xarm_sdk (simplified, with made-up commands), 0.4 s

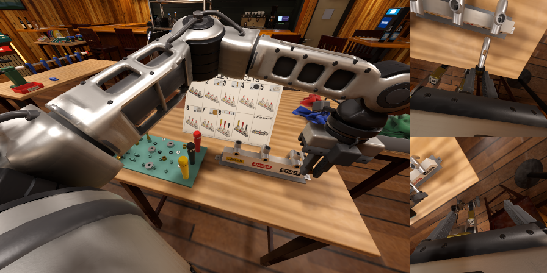R 377 -282 310, 0 0 -100, 0 -100 0, 110. L 417 -58 172, -2 0 -100, 32 -95 0, 17. Base. Head 34 42. Camera 109 47 461, 61 42 -67, 57 -82 0
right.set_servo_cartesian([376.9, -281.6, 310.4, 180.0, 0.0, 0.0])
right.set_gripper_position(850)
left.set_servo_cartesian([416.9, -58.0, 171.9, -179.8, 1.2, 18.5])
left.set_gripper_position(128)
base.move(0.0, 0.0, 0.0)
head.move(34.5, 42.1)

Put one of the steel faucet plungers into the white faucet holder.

right.set_servo_cartesian([376.8, -281.4, 310.6, 180.0, 0.0, 0.0])
left.set_servo_cartesian([427.3, -79.2, 164.9, -180.1, 0.6, 18.5])
left.set_gripper_position(0)
base.move(-0.2, 0.0, 0.0)
head.move(34.4, 42.0)
